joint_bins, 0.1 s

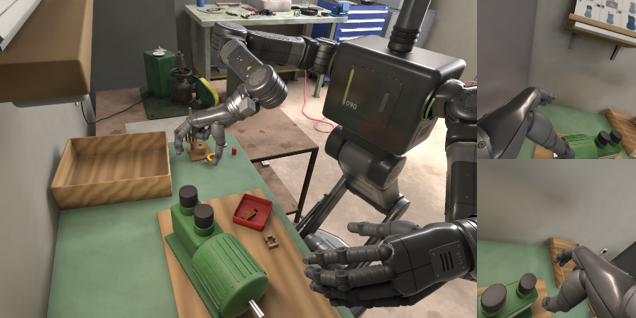R joints 102 23 -95 97 53 -104 123, 559 -114 260, 29 1 -96, 62 -76 18, 72, tips 14 3 124, 24 90 126, 6 91 125, -10 40 66, -22 39 59. L joints 48 29 8 95 65 -84 33, 565 267 349, 20 -79 -58, -97 -11 -20, 96, tips 15 12 123, 21 -106 124, 4 -106 125, -13 -107 122, -28 -104 102. Torso joints 318. Base. Camera 832 371 670, -51 -62 -60, -80 60 6

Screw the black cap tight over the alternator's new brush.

129 136 127 144 119 131 131 192 128 128 128 128 128 128 128 128 128 128 128 128 128 128 128 128 128 128 128 128 128 128 255 128 128 128 128 128 128 128 128 128 128 128 128 128 128 128 128 128 128 128
